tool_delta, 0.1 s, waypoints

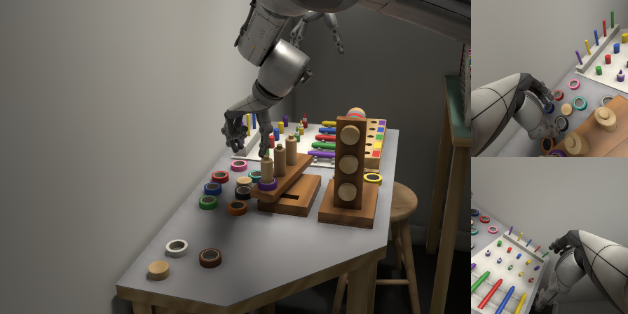R 207 313 1341, 0 100 0, -95 0 32, 104, tips 9 -10 133, 25 112 135, 7 113 135, -11 113 131. L 8 450 1016, 0 100 0, 79 0 -61, 53, tips 13 -16 134, 26 -85 136, 7 -85 135, -11 -44 71. Base. Camera 558, -2 42 91, 100 5 0

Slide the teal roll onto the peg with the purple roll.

R500500500500500500500 L532480541501500513501t500500500i500499500m500501500r500500501 B501500500
